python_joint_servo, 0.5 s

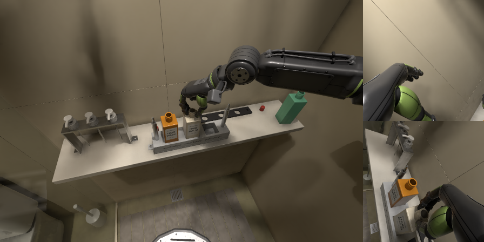R joints 100 35 -99 105 90 -48 11, 471 -20 151, 1 1 -100, 49 87 2, 16, tips 14 30 124, 23 62 125, 6 60 123, -10 43 56, -22 41 51. L joints 144 21 -68 60 87 -107 34, 421 124 653, 25 -4 -97, -95 16 -25, 96, tips 15 12 123, 21 -106 124, 4 -106 125, -13 -107 122, -28 -104 102. Torso joints 440. Base. Head 2 49. Camera 98 3 531, 66 2 -75, 4 -100 0
right.servo_j([1.746, 0.614, -1.724, 1.835, 1.567, -0.830, 0.200])
right.gripper.move(0.016)
right.move_thumb(0.014, 0.030, 0.124)
right.move_index(0.023, 0.062, 0.125)
right.move_middle(0.006, 0.060, 0.123)
right.move_ring(-0.010, 0.043, 0.056)
right.move_little(-0.022, 0.041, 0.051)
left.servo_j([2.514, 0.367, -1.184, 1.044, 1.513, -1.860, 0.585])
left.gripper.move(0.096)
left.move_thumb(0.015, 0.012, 0.123)
left.move_index(0.021, -0.106, 0.124)
left.move_middle(0.004, -0.106, 0.125)
left.move_ring(-0.013, -0.107, 0.122)
left.move_little(-0.028, -0.104, 0.102)
torso.move(0.440)
base.move(0.000, 0.000, 0.000)
head.move(0.036, 0.850)

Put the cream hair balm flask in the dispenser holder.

right.servo_j([1.750, 0.616, -1.720, 1.838, 1.578, -0.845, 0.197])
right.gripper.move(0.001)
right.move_thumb(0.016, 0.042, 0.121)
right.move_index(0.023, 0.057, 0.123)
right.move_middle(0.006, 0.058, 0.123)
right.move_ring(-0.011, 0.043, 0.056)
right.move_little(-0.021, 0.040, 0.052)
left.servo_j([2.515, 0.366, -1.184, 1.041, 1.513, -1.860, 0.583])
